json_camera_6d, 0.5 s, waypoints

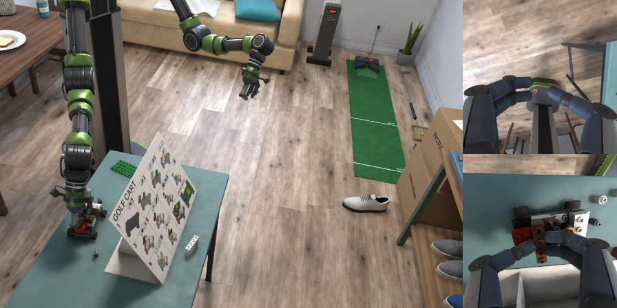R -493 215 1346, -8 69 72, 11 -71 69, 9, tips 0 -13 128, 12 13 130, -12 13 129. L 71 -240 1747, -10 76 64, -52 51 -69, 20, tips 0 19 129, 12 -18 131, -12 -18 131. Base. Camera 1142, 10 -76 -64
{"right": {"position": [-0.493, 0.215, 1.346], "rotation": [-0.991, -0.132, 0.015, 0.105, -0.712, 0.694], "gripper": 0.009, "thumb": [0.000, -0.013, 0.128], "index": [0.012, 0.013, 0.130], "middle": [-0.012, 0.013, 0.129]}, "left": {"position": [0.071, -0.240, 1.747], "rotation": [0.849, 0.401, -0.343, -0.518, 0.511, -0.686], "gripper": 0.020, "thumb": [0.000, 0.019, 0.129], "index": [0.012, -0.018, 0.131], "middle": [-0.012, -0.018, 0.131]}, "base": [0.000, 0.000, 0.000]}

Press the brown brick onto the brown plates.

{"right": {"position": [-0.494, 0.220, 1.355], "rotation": [-0.991, -0.134, 0.014, 0.107, -0.718, 0.688], "gripper": 0.000, "thumb": [0.000, 0.002, 0.121], "index": [0.012, -0.003, 0.120], "middle": [-0.012, -0.003, 0.119]}, "left": {"position": [0.071, -0.239, 1.746], "rotation": [0.849, 0.401, -0.343, -0.518, 0.512, -0.685], "gripper": 0.021, "thumb": [0.000, 0.019, 0.129], "index": [0.012, -0.018, 0.131], "middle": [-0.012, -0.018, 0.131]}, "base": [0.000, 0.000, 0.000]}
